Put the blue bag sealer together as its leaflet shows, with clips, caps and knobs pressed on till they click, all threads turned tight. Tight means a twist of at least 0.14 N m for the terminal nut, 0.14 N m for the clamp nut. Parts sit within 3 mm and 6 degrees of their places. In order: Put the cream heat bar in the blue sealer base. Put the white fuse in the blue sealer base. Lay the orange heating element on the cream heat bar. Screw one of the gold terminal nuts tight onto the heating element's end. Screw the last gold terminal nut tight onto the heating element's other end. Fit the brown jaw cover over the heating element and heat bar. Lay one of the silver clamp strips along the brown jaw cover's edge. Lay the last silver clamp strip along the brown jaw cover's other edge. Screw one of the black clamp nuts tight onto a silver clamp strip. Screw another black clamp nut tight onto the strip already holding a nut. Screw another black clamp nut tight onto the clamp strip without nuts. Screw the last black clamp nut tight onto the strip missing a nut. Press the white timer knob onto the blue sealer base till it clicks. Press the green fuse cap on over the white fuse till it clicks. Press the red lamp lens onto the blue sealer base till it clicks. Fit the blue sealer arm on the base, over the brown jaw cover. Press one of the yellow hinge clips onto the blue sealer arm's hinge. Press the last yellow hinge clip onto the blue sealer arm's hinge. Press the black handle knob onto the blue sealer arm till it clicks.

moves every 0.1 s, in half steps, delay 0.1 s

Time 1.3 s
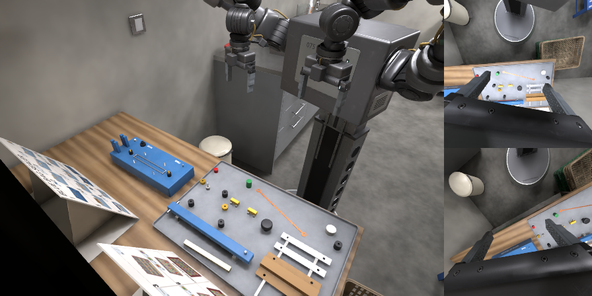C540 R512604462500600500559500419110e475525511 L565593405500600500559500419110e596509351

hold
R500496500 L500496500
R500484500e500484500 L500484500e500484500
R500468500e500468500 L500468500e500468500
R502450499e500452500 L500450500e502452499
R503440501e504446503 L503440501e505446502
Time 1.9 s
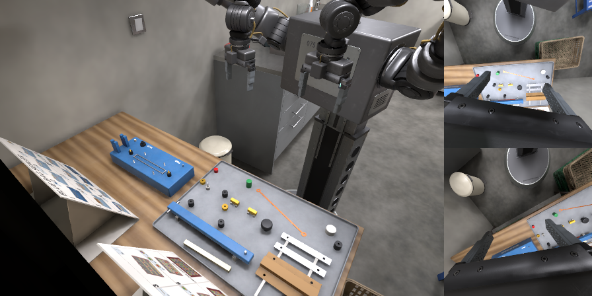C540 R511601462500600500559500419110e475523511 L565590405500600500559500419110e597506351

R500440500e504444504 L500440500e507446501
R500448500e502450504 L500448500e503450501
R500454500e500454500 L500454500e500454500
R500456500e499456498 L500456500e497454499
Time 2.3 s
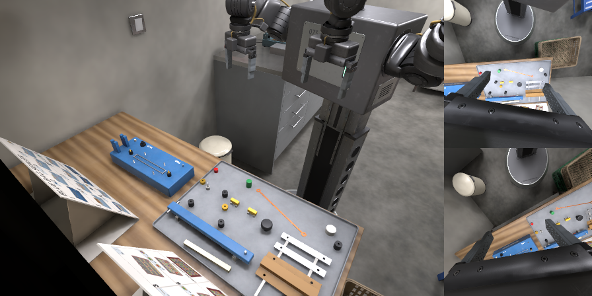C540 R512590462500600500559500419110e475513512 L565579405500600500559500419110e598496351

R500454500e499454498 L500454500e497454499
R500452500e500452500 L500452500e497452499
R500450500e500450500 L501452502e500452500
R500456500e499454498 L501458502e497454499
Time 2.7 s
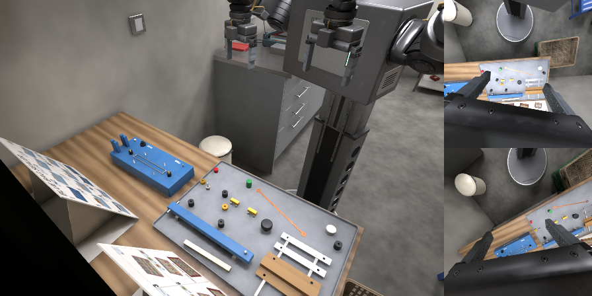C540 R512582462500600500559500419110e475504512 L565571405500600500559500419110e597488351

R500470500e496464496 L500470500e493462499
Re496482496 Le493478499
hold
R500500500
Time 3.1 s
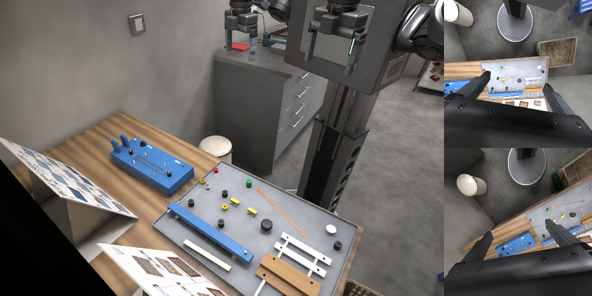C540 R512576462500600500559500419110e475497511 L565565406500600500559500419110e596480351

hold
hold
L503498501
B500500503
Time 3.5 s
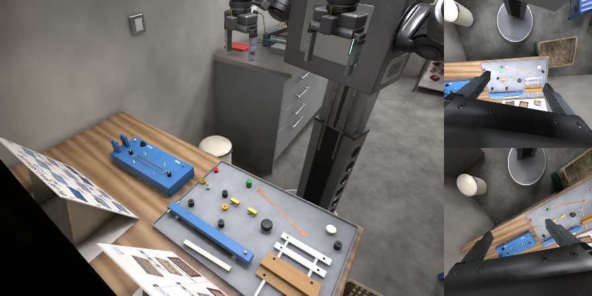C540 R512576462500600500559500419110e475497511 L565565405500600500559500419110e596480351

B500500511
B500500523
B500500535
B500500545
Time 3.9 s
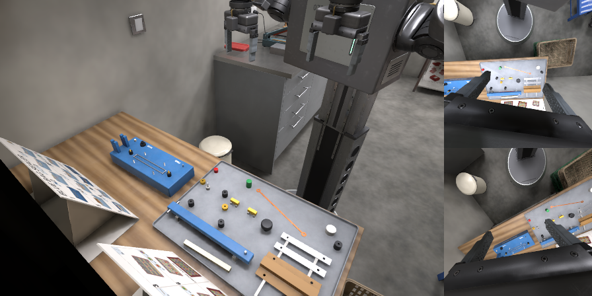C540 R512576459500600500561500421110e474497507 L566565405500600500561500421110e600480351

R504498496 B500500553
L504500498 B500500562
B500500569
B500500575
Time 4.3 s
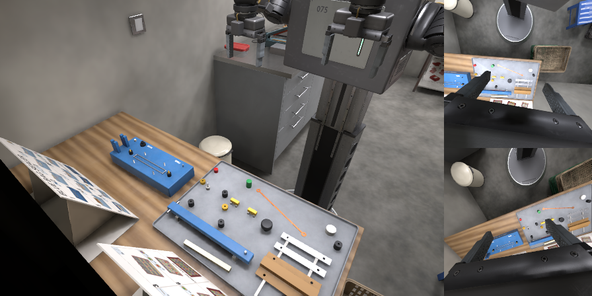C540 R515576445500600500572500431110e470497487 L577565399500600500572500431110e618480351

B500500580
R502500499 B500500584
B500500585
B500500585
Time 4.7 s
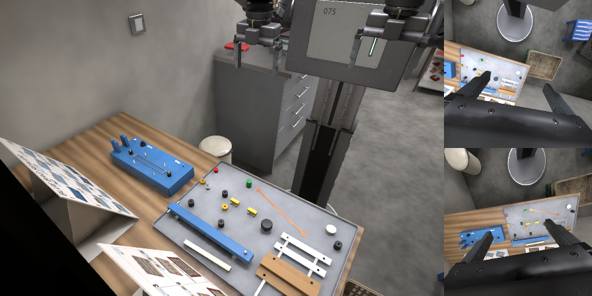C540 R523576425500600500586500448110e470497456 L594565394500600500586500448110e644480356

B500500584
L501498502 B500500581
B500500575
B500500569
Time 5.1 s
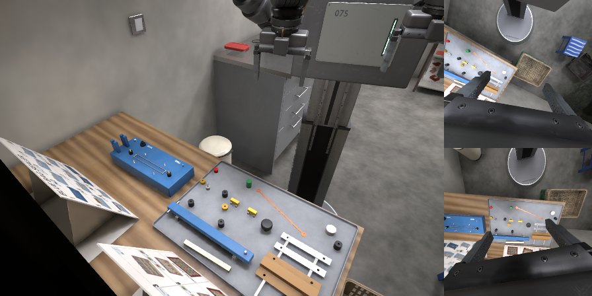C540 R537576406500600500595500470110e478497424 L613565393500600500595500470110e671480368

B500500563
L498500501 B500500554
B500500544
B500500535
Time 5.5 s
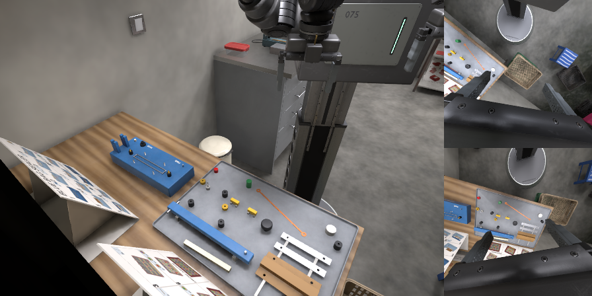C540 R550576394500600500599500488110e489497401 L627565395500600500599500488110e689480381

R496500502 B500500524
B500500512
L496500500
R496500502
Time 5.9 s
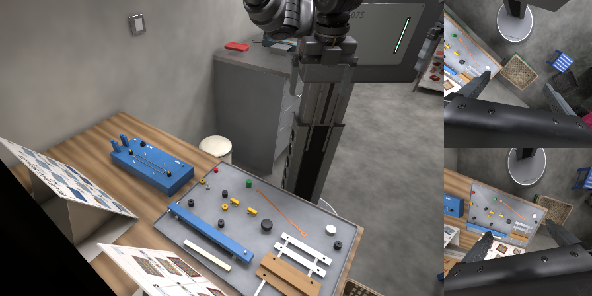C540 R556576390500600500600500495110e494497392 L633565397500600500600500495110e695480388

hold
hold
hold
R502502499e503492505
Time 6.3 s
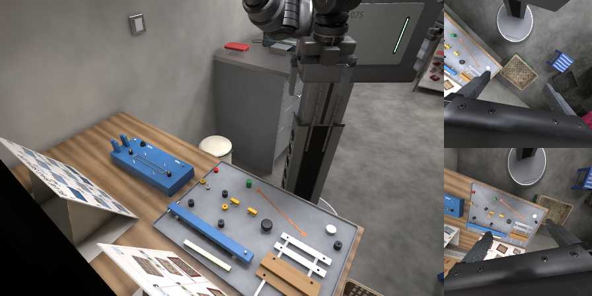C540 R555576390500600500600500495110e494497392 L632565397500600500600500495110e695480387

R499516498500502500500e511454530
R496532497500504500500e529414557
R491544496500508500460e550392569
R478562484500520500460e541440533
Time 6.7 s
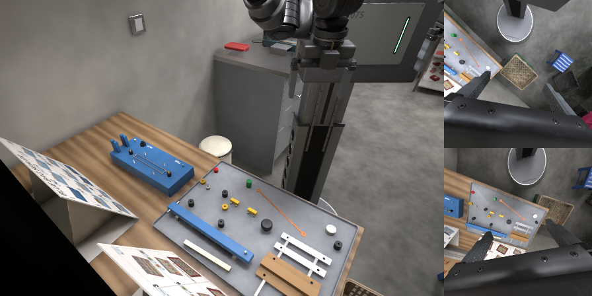C540 R555579390500600500600500494110e496490397 L632565396500600500600500495110e695480387

R462586465499536498460
R442608448499554498500e458592439
R426614434500564500500e428632433
R415610429500570500500e416646453
